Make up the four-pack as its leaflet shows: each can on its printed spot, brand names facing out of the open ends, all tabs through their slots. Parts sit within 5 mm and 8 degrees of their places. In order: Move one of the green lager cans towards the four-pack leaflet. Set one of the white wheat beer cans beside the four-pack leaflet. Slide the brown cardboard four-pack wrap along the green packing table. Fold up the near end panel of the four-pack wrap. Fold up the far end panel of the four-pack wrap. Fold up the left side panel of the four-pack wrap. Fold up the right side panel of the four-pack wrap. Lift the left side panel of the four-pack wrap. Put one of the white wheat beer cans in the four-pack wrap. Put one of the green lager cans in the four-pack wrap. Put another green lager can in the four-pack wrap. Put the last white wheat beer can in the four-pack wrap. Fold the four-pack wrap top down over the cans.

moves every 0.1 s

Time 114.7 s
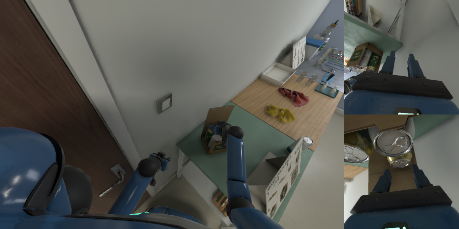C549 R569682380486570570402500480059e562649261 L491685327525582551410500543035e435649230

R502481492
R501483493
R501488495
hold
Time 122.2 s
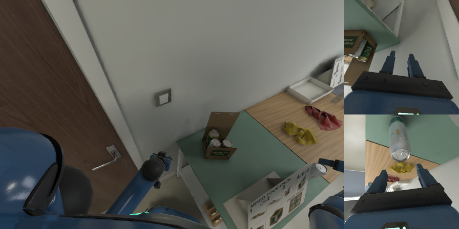C549 R705675314524582552409500542078e617627252 L492675324517582555404500529035e431650234

hold
R500500500
hold
R500505501500501500500
R499513502500503500500
R499518503500503500500
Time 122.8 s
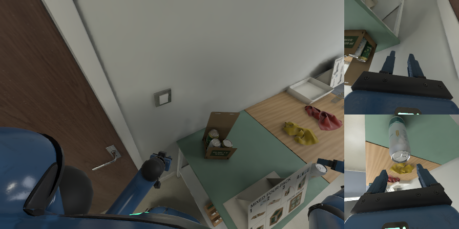C549 R705678315525582552410500544078e616627253 L492675324517582555404500529035e431650234

R501518504500502500500
R502515503
R501513502
R500510500
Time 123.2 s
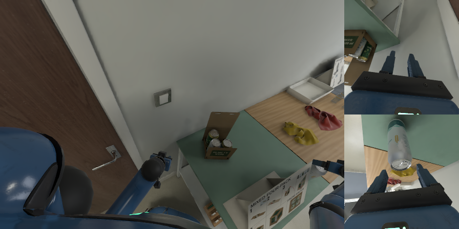C549 R705686316526582551411500545078e617626254 L492675324517582555404500529035e431650234

hold
hold
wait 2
R500500500500500500460
R500500500500500500460
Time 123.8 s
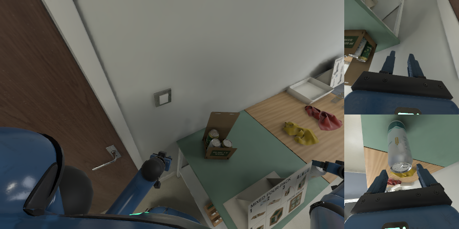C549 R705687316526582551411500545078e618626254 L492675324517582555404500529035e431650234

R500499500500500500460
hold
hold
R500500500500500500460
